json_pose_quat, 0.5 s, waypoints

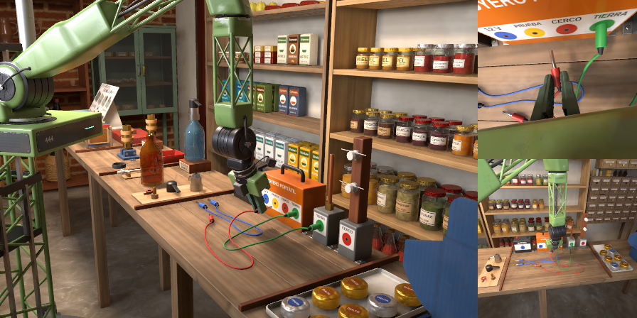R 777 50 48, 24 35 -90, 82 -57 -1, 13. Base. Camera 1016 -1151 501, -24 94 -24, 97 25 0
{"arm": {"position": [0.777, 0.050, 0.048], "rotation": [0.104, -0.865, -0.453, -0.192], "gripper": 0.013}, "base": [0.000, 0.000, 0.000]}

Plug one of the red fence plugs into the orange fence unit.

{"arm": {"position": [0.798, 0.047, 0.045], "rotation": [0.083, -0.902, -0.374, -0.199], "gripper": 0.000}}
